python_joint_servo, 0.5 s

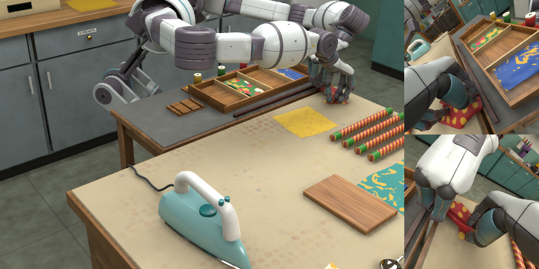R joints -34 120 68 109 94 -48 8, 754 -226 22, -3 -2 -100, 76 65 -4, 15, tips 22 40 153, 30 75 155, 6 76 155. L joints 114 15 -67 84 109 -91 -61, 688 -139 34, -1 -1 -100, 65 76 -1, 0, tips 22 -51 152, 30 -68 154, 6 -63 152. Torso joints 273. Base. Camera 762 -1879 808, -25 82 -51, 96 29 0
right.servo_j([-0.589, 2.102, 1.193, 1.895, 1.633, -0.841, 0.148])
right.gripper.move(0.015)
right.move_thumb(0.022, 0.040, 0.153)
right.move_index(0.030, 0.075, 0.155)
right.move_middle(0.006, 0.076, 0.155)
left.servo_j([1.984, 0.257, -1.167, 1.458, 1.897, -1.582, -1.061])
left.gripper.move(0.000)
left.move_thumb(0.022, -0.051, 0.152)
left.move_index(0.030, -0.068, 0.154)
left.move_middle(0.006, -0.063, 0.152)
torso.move(0.273)
base.move(0.000, 0.000, 0.000)

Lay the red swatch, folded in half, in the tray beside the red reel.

right.gripper.move(0.004)
right.move_thumb(0.021, 0.046, 0.152)
right.move_index(0.029, 0.069, 0.154)
right.move_middle(0.006, 0.071, 0.153)
left.move_thumb(0.024, -0.069, 0.145)
left.move_index(0.029, -0.053, 0.148)
left.move_middle(0.007, -0.061, 0.151)
